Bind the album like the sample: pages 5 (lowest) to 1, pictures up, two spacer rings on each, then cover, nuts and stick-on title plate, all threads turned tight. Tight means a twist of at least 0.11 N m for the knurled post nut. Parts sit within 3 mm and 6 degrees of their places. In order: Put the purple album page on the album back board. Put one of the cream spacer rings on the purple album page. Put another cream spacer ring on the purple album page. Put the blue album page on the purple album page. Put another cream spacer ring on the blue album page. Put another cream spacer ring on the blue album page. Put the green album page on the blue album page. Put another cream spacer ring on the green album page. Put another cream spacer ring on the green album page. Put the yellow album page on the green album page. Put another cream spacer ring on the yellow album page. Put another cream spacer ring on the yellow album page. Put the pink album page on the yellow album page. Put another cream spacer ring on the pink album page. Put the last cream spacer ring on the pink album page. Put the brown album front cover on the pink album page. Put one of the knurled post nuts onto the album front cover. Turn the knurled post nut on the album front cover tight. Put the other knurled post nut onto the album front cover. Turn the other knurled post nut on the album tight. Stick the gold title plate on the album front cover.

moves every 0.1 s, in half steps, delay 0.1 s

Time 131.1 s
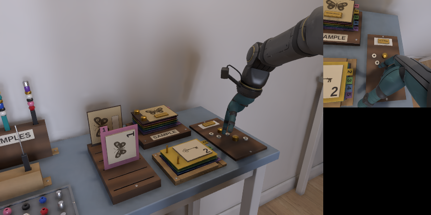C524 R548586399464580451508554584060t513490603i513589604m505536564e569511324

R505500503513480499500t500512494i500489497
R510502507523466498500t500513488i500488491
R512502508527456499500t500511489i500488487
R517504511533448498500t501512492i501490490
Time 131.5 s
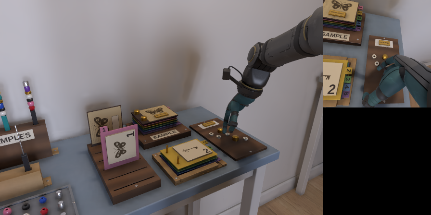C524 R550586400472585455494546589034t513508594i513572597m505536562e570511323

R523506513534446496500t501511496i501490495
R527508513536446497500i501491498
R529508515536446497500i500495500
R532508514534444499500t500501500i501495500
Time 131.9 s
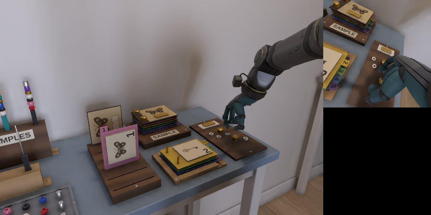C524 R554587402485592464470530590019t514518590i514562591m505536562e574511322

R533510515534444496500
R533510515534444496500t500501500i500497500
R533508515536444497500t500503500
R530508513534446499500t500499500i500499500
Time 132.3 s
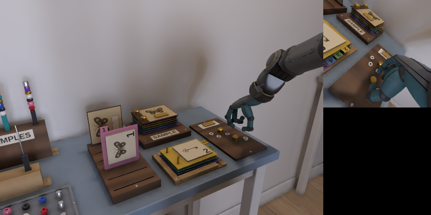C524 R559589405495598480443514581015t514519591i514558592m505536562e580513321

R528506512533448498500t500502499i501496499m500500499
R525504510526458498500t500499500i500499500m500501500
R520502509518468498500t500503499i500498499
R513502506510482499500t500501500i499502500m500500501
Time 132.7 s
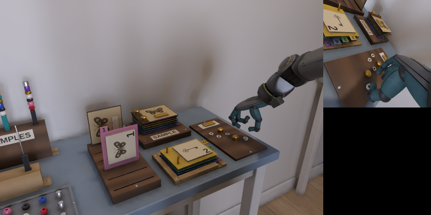C524 R564590407500600497422502563013t514520590i515556591m505537562e587516321

R507502504506492499500
hold
hold
hold
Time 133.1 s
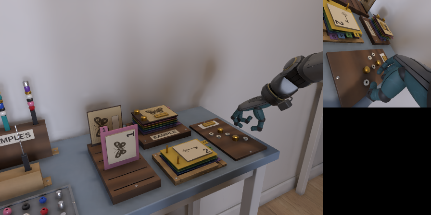C524 R565590408500600500419500559013t514521590i514557591m505536563e588517321

hold
hold
hold
R498498499
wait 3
R499516502
R499532502
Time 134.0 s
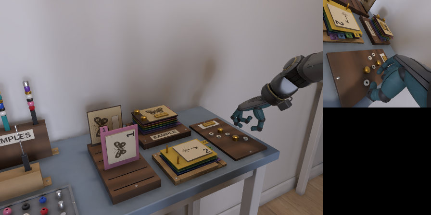C524 R565590408500600500419500559013t514521590i514557591m505536563e588517321

R500544500
R500542500
R500534500
R498524499
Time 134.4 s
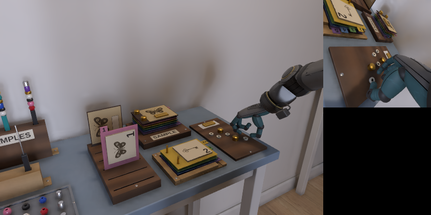C524 R565597408500600500419500559013t514521590i514557591m505536563e589520323

R497514501
hold
hold
R500500500t500502500i500498500
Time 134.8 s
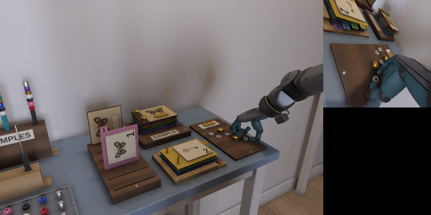C524 R565599408500600500419500559013t514522590i514557591m505536563e590520324

Rt501504501i501496501
Rt501504500
Rt500504500i500496500
Rt500502500i500495500
Rt500502500i500495500
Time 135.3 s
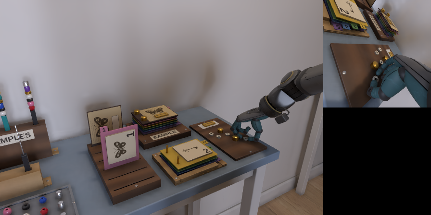C524 R565599408500600500419500559006t514526591i515552591m505536563e590520323

Rt500502500i500495500
Rt500502500i500495500
Rt500499499i500499499m500500499
Rt501502498i501498498m500500498
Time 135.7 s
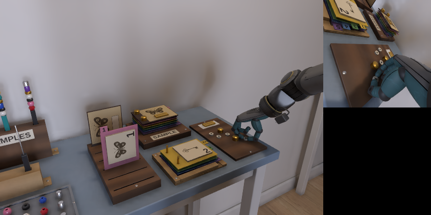C524 R565599408500600500419500559003t514527591i515549592m505536562e590520323

Rm500500497
Rt501504499i501497499m500500497
Rt500503499i500497499m500500497
Rm500500497
Ri500496499
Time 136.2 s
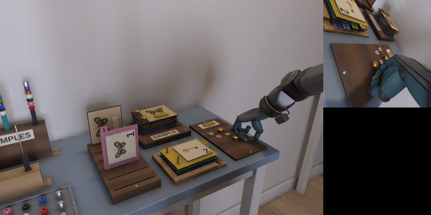C524 R565599408500600500419500559003t515527590i515549591m505536558e590520323

Rm500500497
hold
R499496502
R499490502
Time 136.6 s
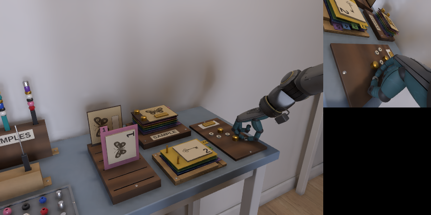C524 R565599408500600500419500559003t515527590i515548592m505536555e590520323

R494478498t500504499m500501499
R485468490
R465458477500496500500
R440450460500490500500
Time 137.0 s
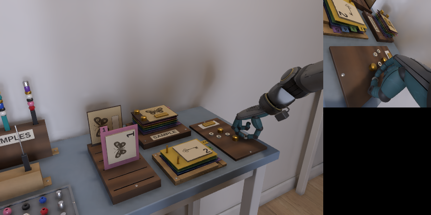C524 R564596407500600500419500559003t515527590i515548592m505537554e588517321

R414448445500486500500e471454457
R394450431500482500500
R382456425500482500500
R376462419499480502500
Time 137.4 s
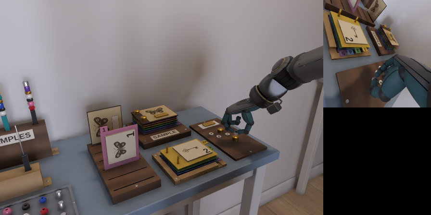C524 R550587398500600501415500552003t515527590i515548592m505537554e582509314

R375472418499482502500
R373480417499482502500
R376492419500484500500
R383502423498486499500
